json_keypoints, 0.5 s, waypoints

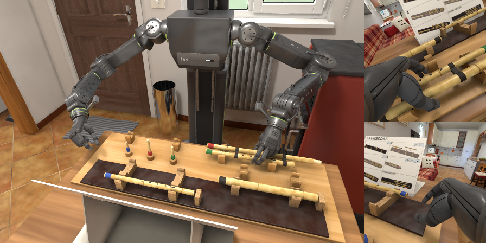R 613 -272 98, 21 64 -74, 97 -1 26, 16, tips 13 18 104, 13 57 105, 6 36 62, -8 34 55, -18 33 50. L 483 287 50, 4 -36 -93, -100 1 -5, 59, tips 13 -3 104, 20 -75 105, 5 -75 105, -8 -34 55, -17 -33 50. Base. Camera 1132 227 632, -78 -25 -57, -27 96 -4
{"right": {"points": [588.0, -348.9, 186.3, 595.3, -271.7, 93.0, 630.1, -272.1, 102.4], "thumb": [12.8, 18.1, 104.4], "index": [12.9, 57.2, 105.2], "middle": [5.6, 36.2, 61.9], "ring": [-8.1, 33.6, 55.3], "little": [-17.6, 33.1, 49.6]}, "left": {"points": [477.5, 329.6, 161.5, 443.0, 287.3, 47.5, 522.4, 286.5, 51.5], "thumb": [12.8, -3.3, 104.3], "index": [20.3, -75.2, 105.3], "middle": [5.4, -75.5, 105.0], "ring": [-8.0, -34.3, 55.0], "little": [-17.4, -33.1, 49.8]}, "base": [0.0, 0.0, 0.000]}

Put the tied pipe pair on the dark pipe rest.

{"right": {"points": [588.0, -349.0, 186.5, 596.8, -271.8, 93.5, 628.7, -272.2, 102.1], "thumb": [12.8, 21.1, 104.9], "index": [12.5, 57.2, 105.3], "middle": [5.5, 36.2, 61.7], "ring": [-8.1, 33.6, 55.4], "little": [-17.4, 33.2, 49.6]}, "left": {"points": [477.3, 330.5, 161.3, 457.3, 286.9, 48.4, 508.1, 286.9, 50.9], "thumb": [12.9, -12.2, 104.3], "index": [20.2, -64.9, 105.3], "middle": [5.3, -65.2, 105.0], "ring": [-8.0, -33.8, 54.1], "little": [-17.2, -33.1, 49.9]}, "base": [0.0, -0.9, -0.001]}
